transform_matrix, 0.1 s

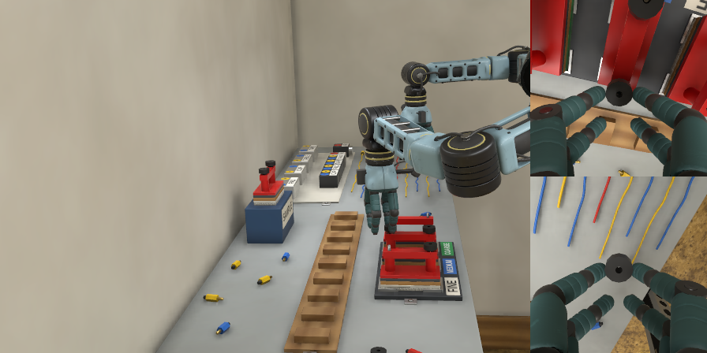R 371 -454 133, 0 0 -100, -92 -39 0, 22, tips 19 -19 131, 19 20 131, -19 13 129, -19 -13 130. L 450 133 105, 0 0 -100, -23 97 0, 25, tips 18 21 131, 19 -21 131, -19 -21 131, -19 21 131. Base. Camera 387 1659 596, 19 -95 -24, -98 -18 -6
right matrix: 0.388 -0.921 0.003 0.371 -0.921 -0.388 -0.003 -0.454 0.004 -0.001 -1.000 0.133; gripper: 0.022; thumb: 0.019 -0.019 0.131; index: 0.019 0.020 0.131; middle: -0.019 0.013 0.129; ring: -0.019 -0.013 0.130
left matrix: -0.974 -0.226 -0.002 0.450 -0.226 0.974 0.001 0.133 0.001 0.001 -1.000 0.105; gripper: 0.025; thumb: 0.018 0.021 0.131; index: 0.019 -0.021 0.131; middle: -0.019 -0.021 0.131; ring: -0.019 0.021 0.131
base: 0.000 0.000 0.000

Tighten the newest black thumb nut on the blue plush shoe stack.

right gripper: 0.006; thumb: 0.019 -0.014 0.130; index: 0.019 0.013 0.129
left matrix: -0.974 -0.226 0.002 0.451 -0.226 0.974 0.005 0.133 -0.003 0.004 -1.000 0.104; gripper: 0.009; thumb: 0.018 0.015 0.130; index: 0.019 -0.013 0.129; middle: -0.019 -0.013 0.129; ring: -0.019 0.013 0.129
